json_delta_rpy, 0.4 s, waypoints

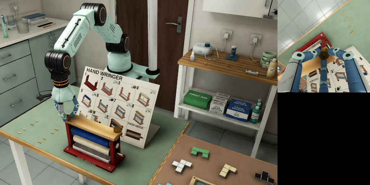R 597 135 180, -1 0 -100, -90 -43 0, 23, tips 0 -18 146, 17 10 146, -18 10 146. Base. Camera 1246 833 816, -76 -41 -50, -48 88 1

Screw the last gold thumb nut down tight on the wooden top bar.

{"arm": {"rotation": {"roll": 0.0, "pitch": 0.0, "yaw": -1.4}, "grip": 0.18, "thumb": {"thumb_x": 0.0, "thumb_y": -2.2, "thumb_z": 0.1}, "index": {"index_x": 2.3, "index_y": 1.6, "index_z": 0.2}, "middle": {"middle_x": -2.1, "middle_y": 0.7, "middle_z": 0.2}}, "base": {"forward": -0.1, "left": 0.0, "turn_left": 0.0}}
